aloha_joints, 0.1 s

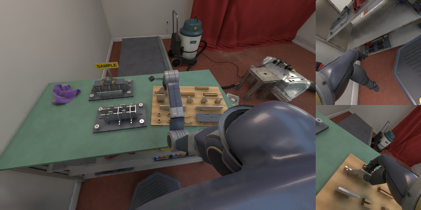R joints 0 31 19 85 -16 -72 7, 588 -356 945, 8 -4 -100, 87 -48 9, 5, tips 15 37 125, 24 57 126, 7 58 125, -10 40 66, -21 39 59. L joints -26 -32 8 37 17 30 4, 92 271 523, 0 0 -100, -100 0 0, 96, tips 15 12 123, 21 -106 124, 4 -106 125, -13 -107 122, -28 -104 102. Torso joints 650. Base. Head -28 52. Camera 98 -35 1504, 54 -29 -79, -47 -88 0
[-0.454, -0.550, 0.133, 0.649, 0.291, 0.528, 0.065, 1.00, 0.015, 0.012, 0.123, 0.021, -0.106, 0.124, 0.004, -0.106, 0.125, -0.013, -0.107, 0.122, -0.028, -0.104, 0.102, 0.008, 0.538, 0.339, 1.477, -0.272, -1.254, 0.118, 0.06, 0.015, 0.037, 0.125, 0.024, 0.057, 0.126, 0.007, 0.058, 0.125, -0.010, 0.040, 0.066, -0.021, 0.039, 0.059, 0.650, 0.000, 0.000, 0.000, -0.489, 0.914]

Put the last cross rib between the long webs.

[-0.454, -0.550, 0.133, 0.649, 0.291, 0.528, 0.064, 1.00, 0.015, 0.012, 0.123, 0.021, -0.106, 0.124, 0.004, -0.106, 0.125, -0.013, -0.107, 0.122, -0.028, -0.104, 0.102, 0.008, 0.539, 0.339, 1.477, -0.272, -1.254, 0.118, 0.00, 0.015, 0.043, 0.124, 0.023, 0.051, 0.125, 0.007, 0.053, 0.125, -0.010, 0.040, 0.065, -0.021, 0.039, 0.059, 0.650, 0.000, 0.000, 0.000, -0.487, 0.914]
